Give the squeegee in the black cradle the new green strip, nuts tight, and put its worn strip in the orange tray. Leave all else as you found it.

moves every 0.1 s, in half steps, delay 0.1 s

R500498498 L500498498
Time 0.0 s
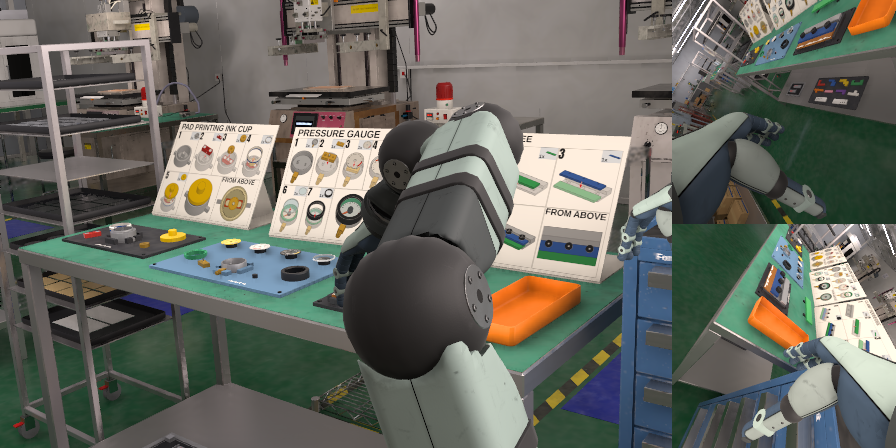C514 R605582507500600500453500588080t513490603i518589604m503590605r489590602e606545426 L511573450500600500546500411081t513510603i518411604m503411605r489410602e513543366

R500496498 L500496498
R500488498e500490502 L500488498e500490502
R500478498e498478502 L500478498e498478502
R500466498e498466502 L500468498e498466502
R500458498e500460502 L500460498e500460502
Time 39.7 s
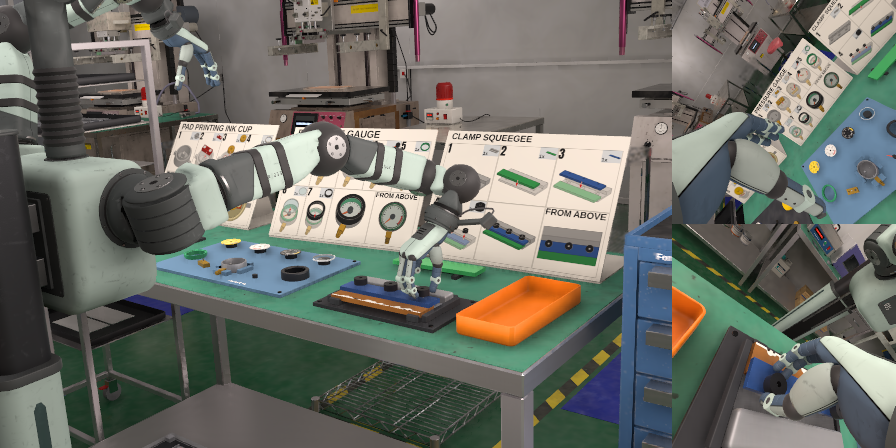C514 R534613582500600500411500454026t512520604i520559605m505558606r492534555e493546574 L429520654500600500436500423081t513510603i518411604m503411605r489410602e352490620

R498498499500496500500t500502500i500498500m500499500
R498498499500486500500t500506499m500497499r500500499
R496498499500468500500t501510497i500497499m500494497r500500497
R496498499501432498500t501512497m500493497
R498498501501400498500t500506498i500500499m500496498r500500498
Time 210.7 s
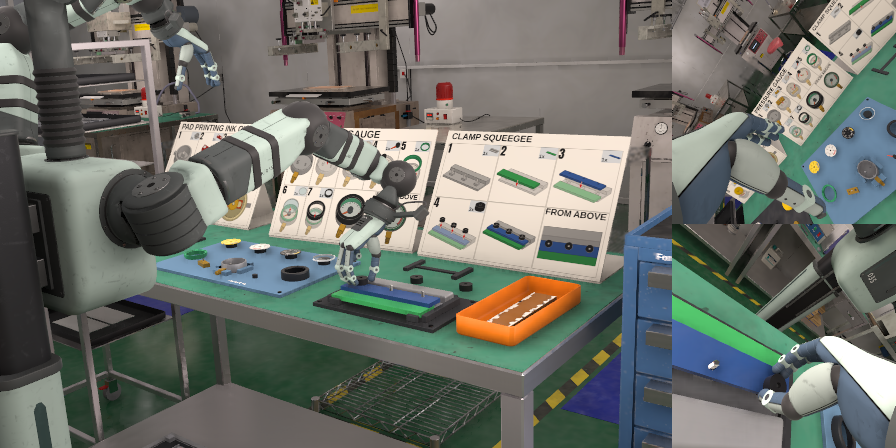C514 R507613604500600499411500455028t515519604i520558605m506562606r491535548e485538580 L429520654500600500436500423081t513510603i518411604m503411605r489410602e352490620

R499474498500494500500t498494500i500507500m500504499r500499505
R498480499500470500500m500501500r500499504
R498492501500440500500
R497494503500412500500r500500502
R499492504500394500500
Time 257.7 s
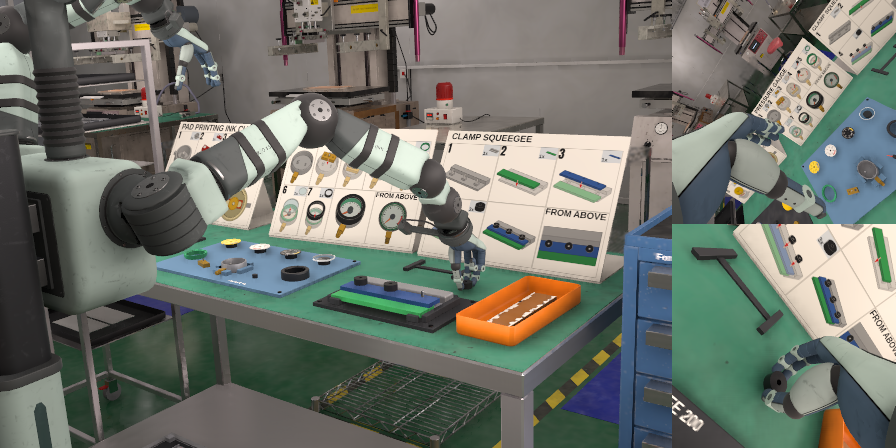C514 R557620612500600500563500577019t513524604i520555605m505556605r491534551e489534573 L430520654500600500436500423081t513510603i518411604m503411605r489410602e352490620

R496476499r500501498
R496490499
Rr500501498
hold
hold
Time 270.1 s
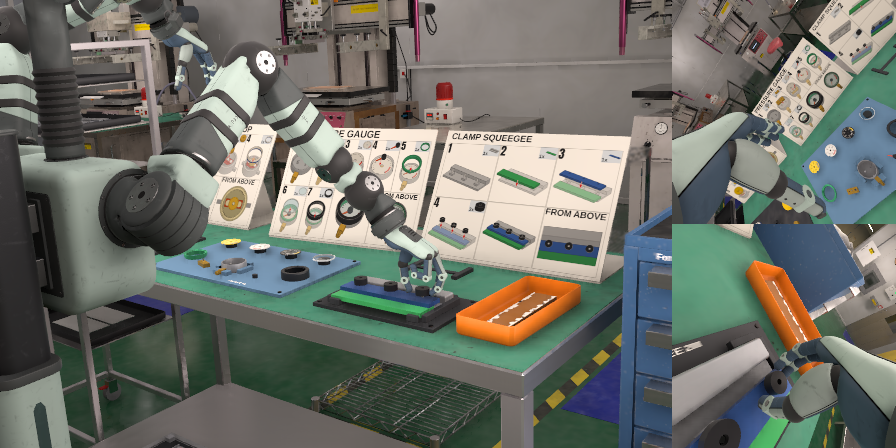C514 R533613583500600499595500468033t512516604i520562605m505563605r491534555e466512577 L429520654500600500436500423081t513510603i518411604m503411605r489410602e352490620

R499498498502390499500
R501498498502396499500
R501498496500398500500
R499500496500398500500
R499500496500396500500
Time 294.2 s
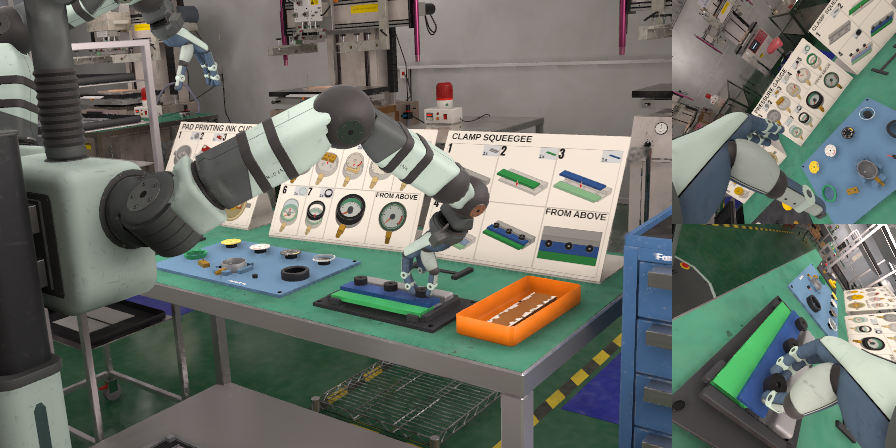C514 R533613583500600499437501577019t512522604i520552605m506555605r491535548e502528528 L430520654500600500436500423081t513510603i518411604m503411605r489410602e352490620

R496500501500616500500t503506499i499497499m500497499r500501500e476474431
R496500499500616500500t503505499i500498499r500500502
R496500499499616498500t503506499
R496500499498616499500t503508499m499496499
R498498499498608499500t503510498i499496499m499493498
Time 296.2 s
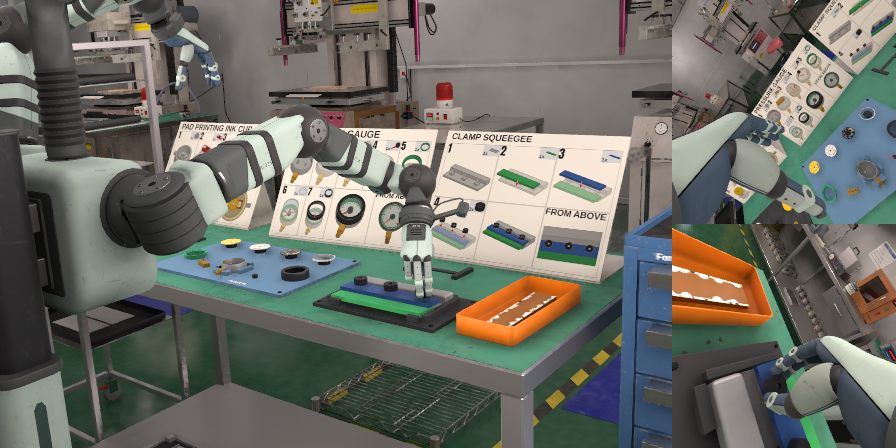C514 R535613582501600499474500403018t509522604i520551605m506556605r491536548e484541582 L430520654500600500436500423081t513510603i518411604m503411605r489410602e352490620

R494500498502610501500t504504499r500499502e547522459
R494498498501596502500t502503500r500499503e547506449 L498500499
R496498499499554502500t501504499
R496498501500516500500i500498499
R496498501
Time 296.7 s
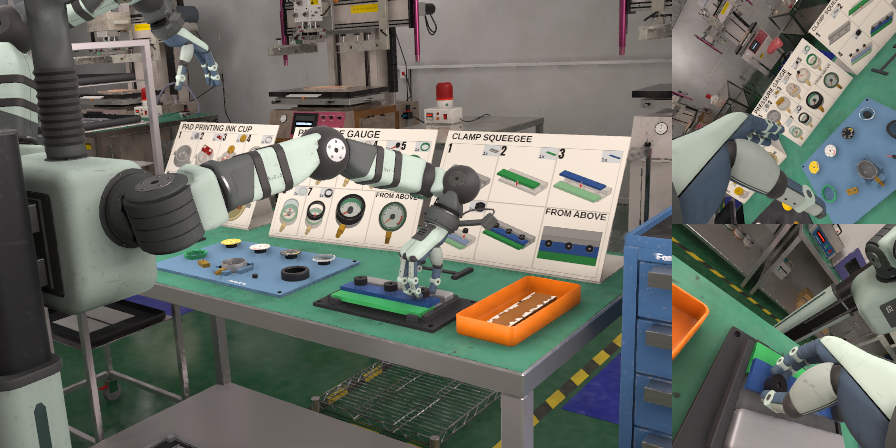C514 R534614582500600499411500454020t513522605i520553606m505556606r491535550e493548575 L430520654500600500436500423081t513510603i518411604m503411605r489410602e352490620

Rt500506499m500496499
Rt500503499m500498499
Rt500501500i500499500m500499500e501494496
Rt500499500i500501500m500501500
R498498501t500499500
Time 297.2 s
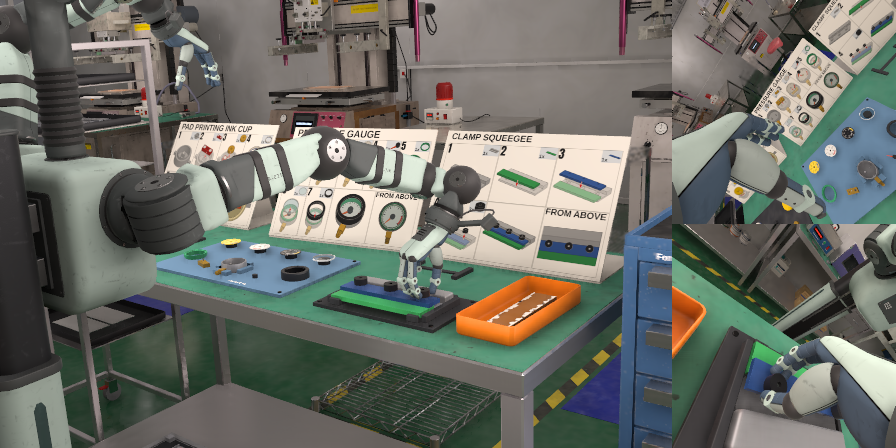C514 R534614582500600499411500455020t514521604i520553605m506556606r491535551e493548574 L430520654500600500436500423081t513510603i518411604m503411605r489410602e352490620

R498498501500492500500t500499500i499501500m500501500e498494501
R498498499500480500500t500498500i499501500m500501500
R498498499500458500500t500496500i499504500m500504500
R499498502500428500500t500495500i500510500m500506500r500499502
R498498501500404500500t499497500i500508500r500499503
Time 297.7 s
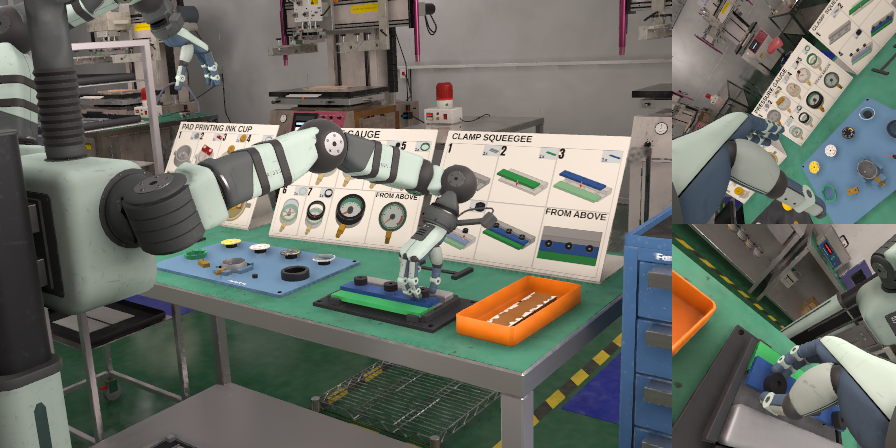C514 R534614582500600499420500441026t513519604i520556606m506559606r491535551e491545576 L430520654500600500436500423081t513510603i518411604m503411605r489410602e352490620

R498496501501396498500i500504500r500499504
R496496501501394498500
R496498499498394499500
R498498499498394499500m500499499
R498498501500396500500
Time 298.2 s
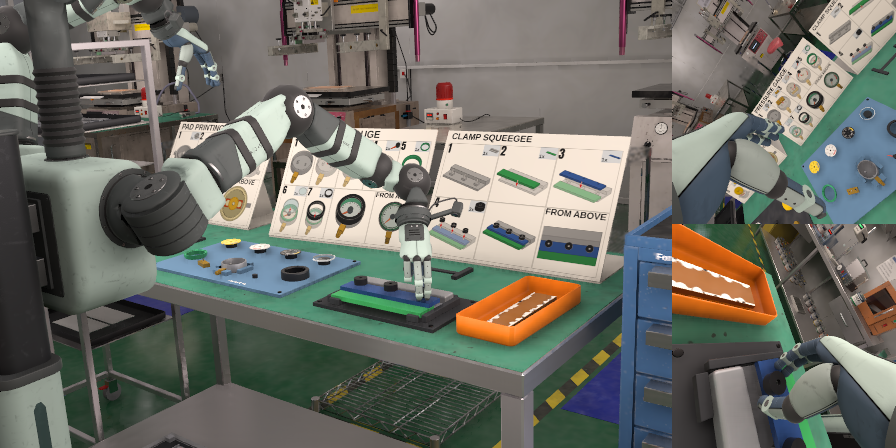C514 R534613583500600499502499400035t513516604i520563606m506563606r491534555e477529582 L429520654500600500436500423081t513510603i518411604m503411605r489410602e352490620

R498498501500396500500
R496498499500396500500
R496498499500396500500
R498498499502394501500
R498498499502410499500
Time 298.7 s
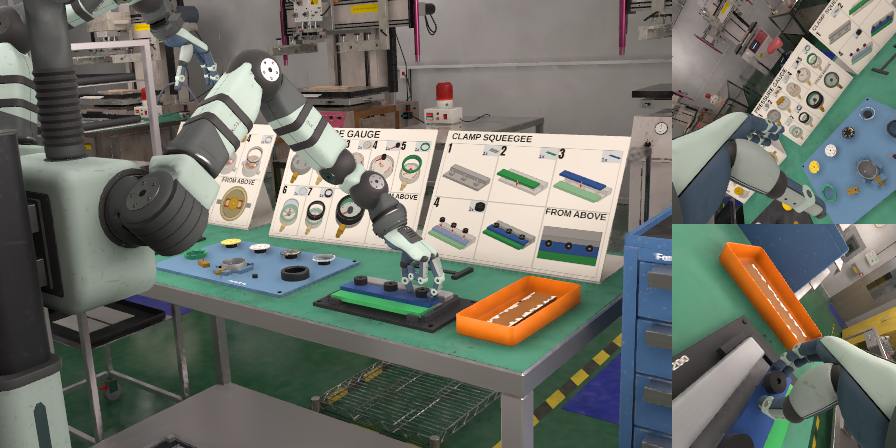C514 R533613583500600499584499446034t513516604i519563606m506562605r491534555e466514578 L429520654500600500436500423081t513510603i518411604m503411605r489410602e352490620

R501498498501452498500
R501498498501486498500
hold
hold
Rt500503500i500496499m500498500
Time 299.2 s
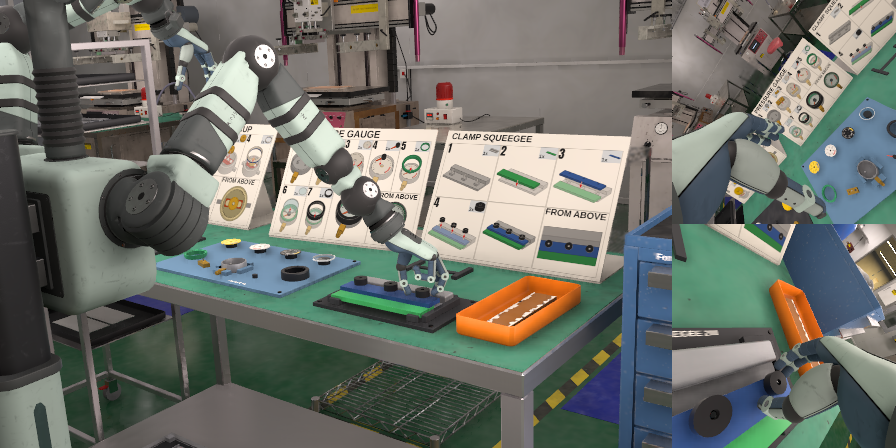C514 R533613583501600500599499485034t513516604i519563606m506562605r491534555e466510574 L430520655500600500436500423081t513510603i518411604m503411605r489410602e352490620

R501500498t500505500i500494499m500496500
R501500498499502502500i500495500m500496500
Rt500504500i500496500m500496500
Rt500504500i500496500m500496500
R498498499501504498500t500499500i501500500m500501500
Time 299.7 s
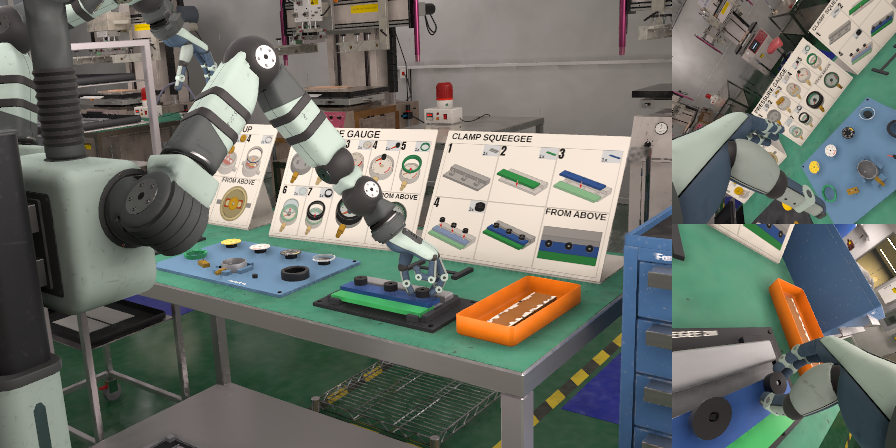C514 R533613583500600499599500484024t513520604i519557605m506558605r491534555e467510574 L429520654500600500436500423081t513510603i518411604m503411605r489410602e352490620

R498498499501516498500t500503499i500499500m500499500
R498498499500532500500t501509498i500497499m500497499r500500498
R501498498500562500500t501514497i499493499m499493498
R501498498500590500500t501512497r500500498
R501498496500602500500t502512497i499493499m499492498r500500498
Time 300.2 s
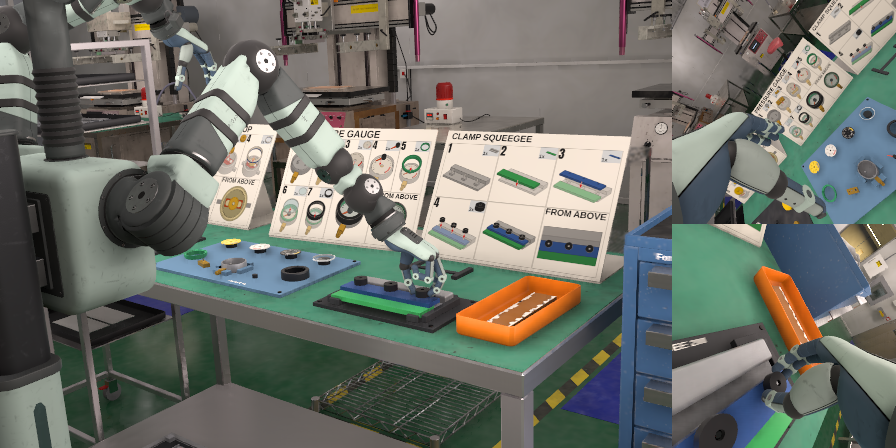C514 R534613583501600500591499459019t512524604i520555605m505557605r491534554e466513577 L429520654500600500436500423081t513510603i518411604m503411605r489410602e352490620

R499500496500606500500t504513496i499494498r500500498
R499500496500608500500t507514496i499494498m500492497r500500498
R497500495500606500500r500500498
R495498495500606500500t511513497i498496499m500492497r500500498
R495498495500606500500r500501498
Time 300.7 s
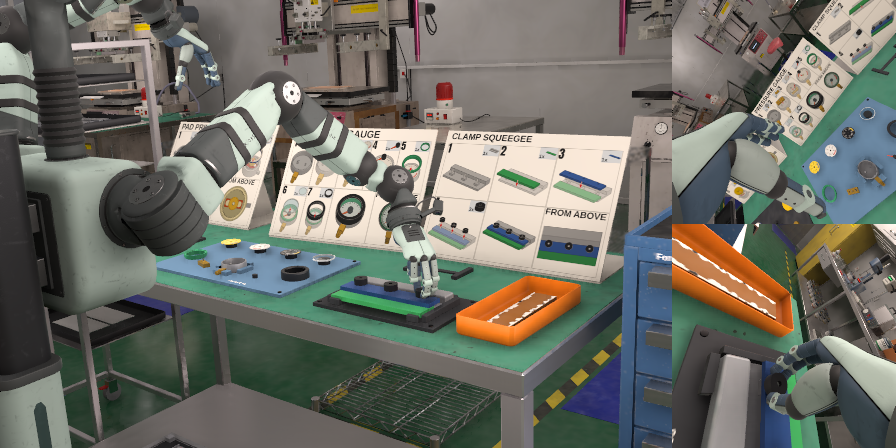C514 R534613583501600500517500401017t506524603i521552605m505557605r491534551e476526581 L430520655500600500436500423081t513510603i518411604m503411605r489410602e352490620

R493500494500606500500t509512497i498497499r500501498
R495500495500606500500m499493498r500501498
R490500497501606502500t505511497i499498499
R489498501501598502500t501509498r500501499e547536459
R491498502501562502500t499509497m500492497e530512467
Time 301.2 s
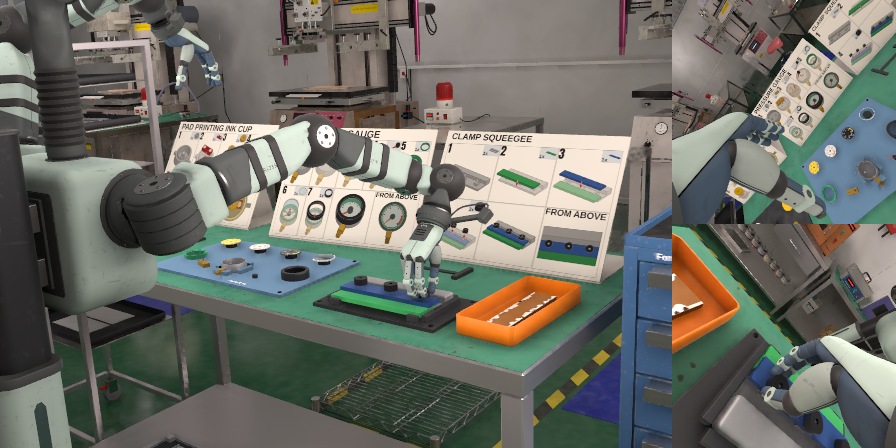C514 R535614582501600499426500432015t516526604i519551604m505556605r491535548e490544577 L430520654500600500436500423081t513510603i518411604m503411605r489410602e352490620

R493496504502522501500t499510497i500498500m500491497
hold
hold
Rt500507498i499500500m499494498
R493498504t500502500i499500500m500498500
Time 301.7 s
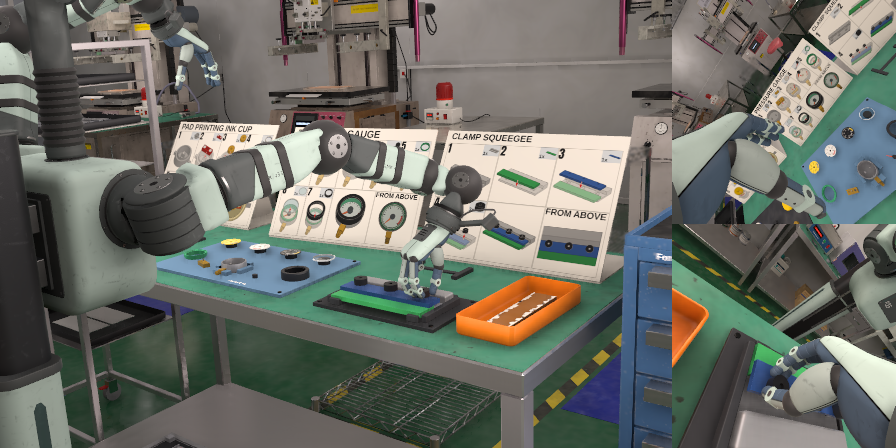C514 R534614582501600499410500455015t515526604i520550604m506557605r491536547e494545573 L430520654500600500436500423081t513510603i518411604m503411605r489410602e352490620

Rt500499500i500501500m500501500
hold
hold
R495498503t499500500i500500499m500501500
R495492503t499498500i500502500m500503500
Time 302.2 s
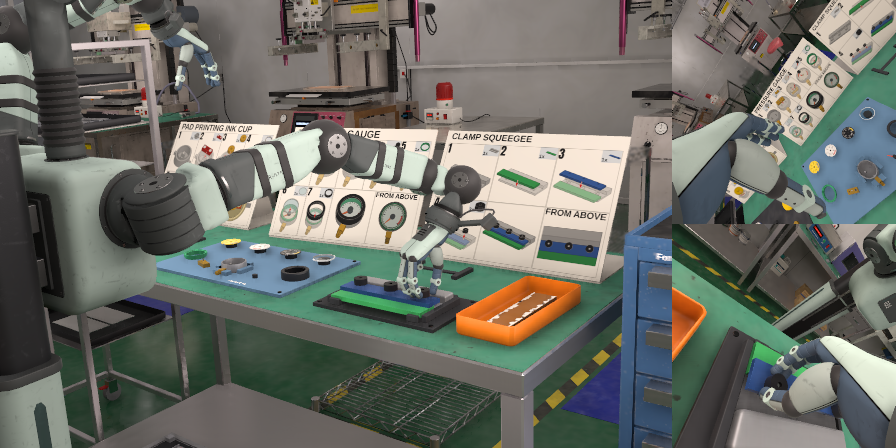C514 R534614582501600499410500456019t516523604i520552605m506558606r491536547e494545573 L429520654500600500436500423081t513510603i518411604m503411605r489410602e352490620

R495486503t498493500i500509500m500506500r500499502
R496478501t497488500i500515500m500509500r500498505
R496472499500494500500t497487500i499517500m500510500r500498505
R496466499500472500500t498490500m499509499r500499505
R498462499500444500500i500505500m499505499r500500504
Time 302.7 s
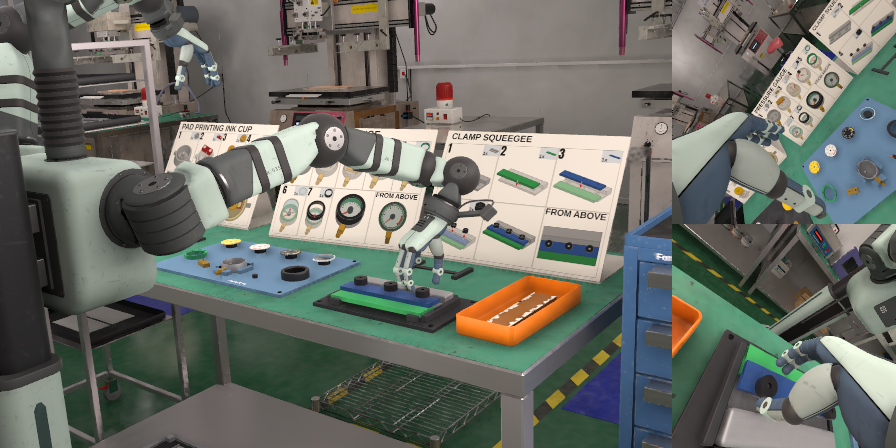C514 R534609583501600499413500451046t513511604i520570605m506569606r491534552e492543573 L429520654500600500436500423081t513510603i518411604m503411605r489410602e352490620

R498456501500420500500m500502500
R496452501500404500500
R496450501500398500500
R496450501498398499500
R496450499498398499500
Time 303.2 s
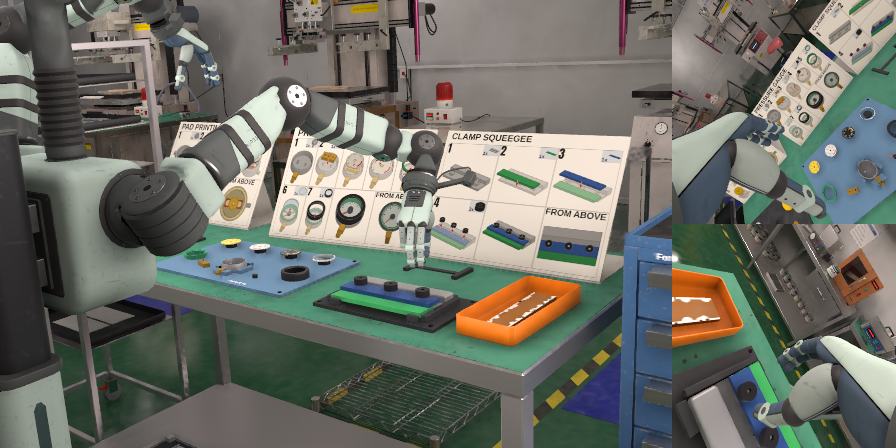C514 R534597583500600500476500403053t512507604i520572605m506572605r491534555e478527580 L429520655500600500436500423081t513510603i518411604m503411605r489410602e352490620

R494452498500398500500
R486456492500396500500
R477462485500396500500
R469474477500398500500
R464486473500398500500
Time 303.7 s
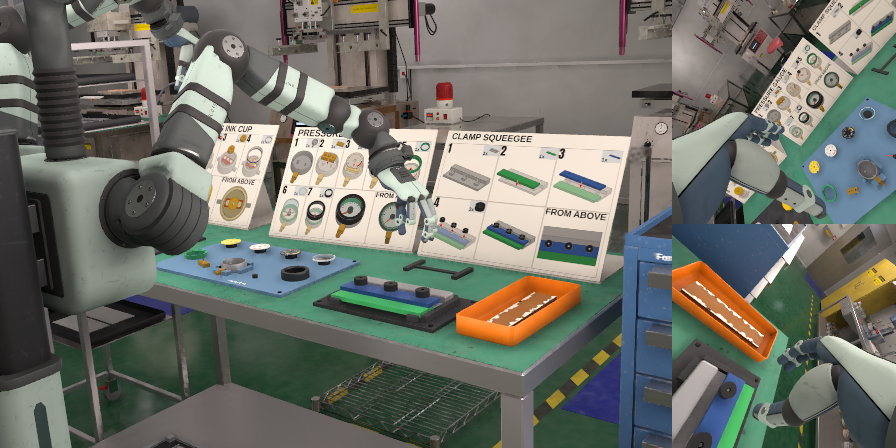C514 R530586581501600499566499425053t512507604i520572605m506572605r491534555e454507577 L429520654500600500436500423081t513510603i518411604m503411605r489410602e352490620

R461496470500396500500
R459500470500396500500
R461500470502396501500
R466500472502400501500
R473500476500412500500e526476422
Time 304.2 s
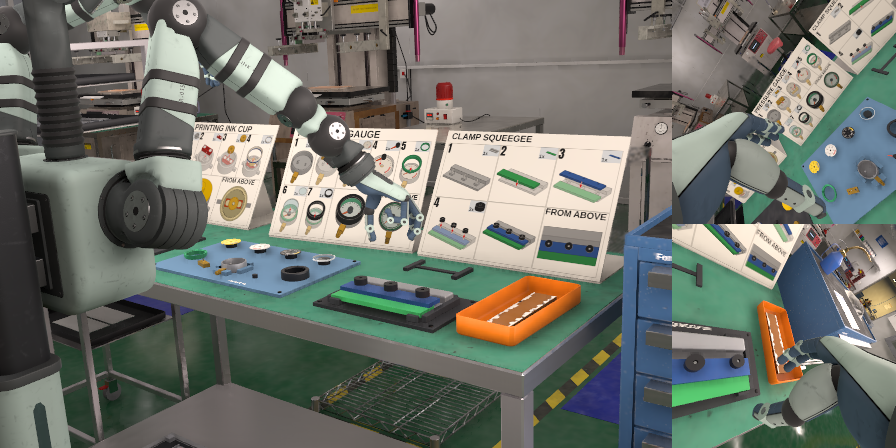C514 R520585573500600500599500511053t512507604i520572605m506572605r491534555e442493558 L429520655500600500436500423081t513510603i518411604m503411605r489410602e352490620

R482500484500428500500e521490460
R490498493500458500500e514498485
Re507500496
hold
hold
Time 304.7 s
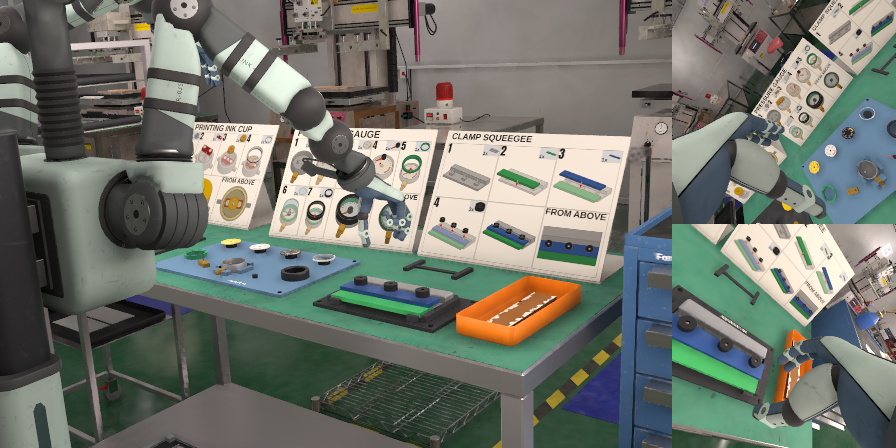C514 R517585571500600500586500551053t512507604i520572605m506572605r491534555e446489547 L430520655500600500436500423081t513510603i518411604m503411605r489410602e352490620

hold
hold
hold
hold
hold
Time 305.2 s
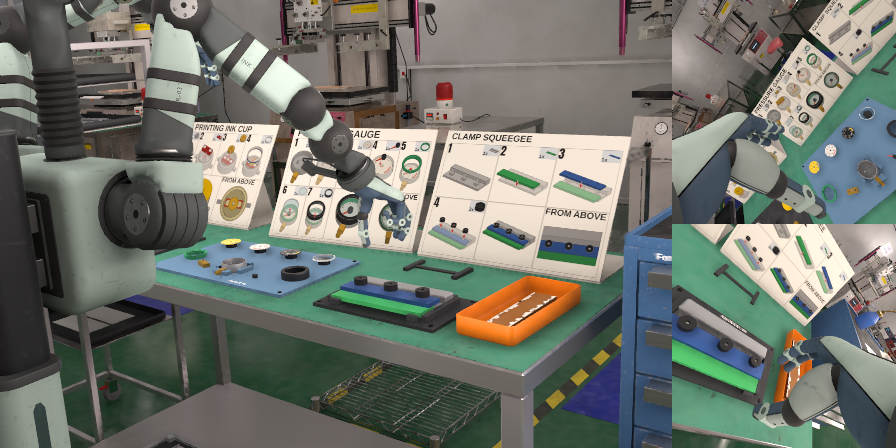C514 R517585571500600500586500551053t512507604i520572605m506572605r491534555e446489547 L429520654500600500436500423081t513510603i518411604m503411605r489410602e352490620

hold
hold
hold
hold
hold
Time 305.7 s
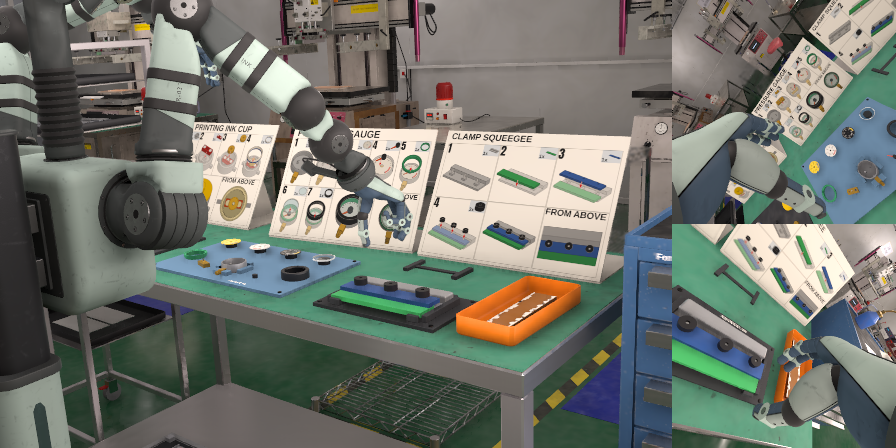C514 R517585571500600500586500551053t512507604i520572605m506572605r491534555e446489547 L429520654500600500436500423081t513510603i518411604m503411605r489410602e352490620

done
